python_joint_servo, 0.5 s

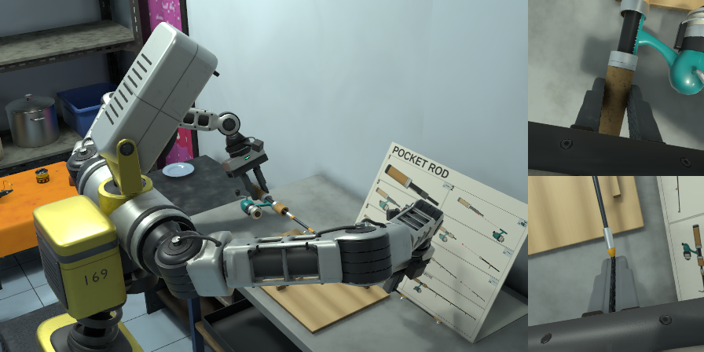R joints 106 48 -120 81 -56 67 -67, 503 -250 73, -3 34 -94, 100 -2 -4, 3. L joints 102 59 -113 90 114 -57 108, 511 271 73, 19 -39 -90, -98 1 -21, 25. Torso joints 342. Base. Camera -353 -1099 936, 48 75 -45, 83 -55 -3
right.servo_j([1.851, 0.844, -2.103, 1.413, -0.981, 1.178, -1.173])
right.gripper.move(0.003)
left.servo_j([1.783, 1.037, -1.981, 1.568, 1.988, -0.996, 1.890])
left.gripper.move(0.025)
torso.move(0.342)
base.move(0.000, 0.000, 0.000)

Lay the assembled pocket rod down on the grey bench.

right.servo_j([1.846, 0.805, -2.093, 1.434, -0.988, 1.153, -1.118])
right.gripper.move(0.000)
left.servo_j([1.783, 1.038, -1.979, 1.567, 1.993, -0.998, 1.887])
left.gripper.move(0.000)
